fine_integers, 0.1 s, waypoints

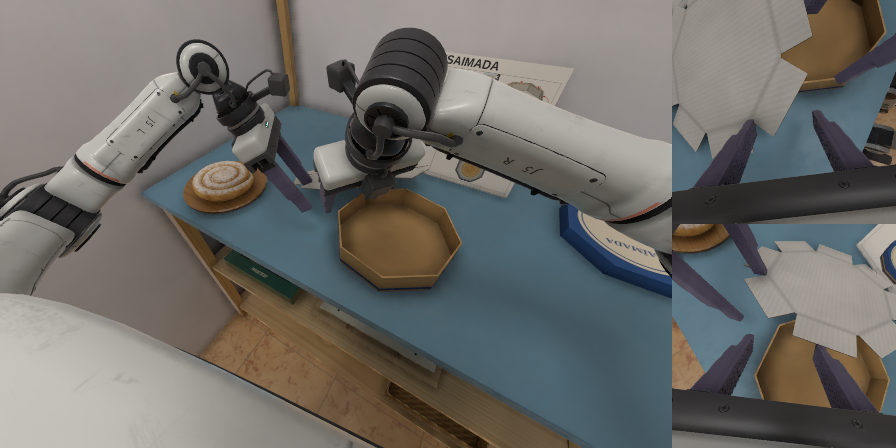R 465 126 136, 41 26 -87, 66 -75 8, 80. L 489 235 99, 19 -42 -89, -91 -42 0, 76. Base. Camera 144 29 435, 63 25 -74, 36 -93 0
46542,12629,13581,-27507,-10657,-7489,8013,48930,23509,9881,23837,-15158,5768,7564,0,0,0

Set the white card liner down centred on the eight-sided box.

46528,12641,13605,-27534,-10611,-7518,8013,49100,24340,10743,23865,-15178,5757,10392,20,2,5
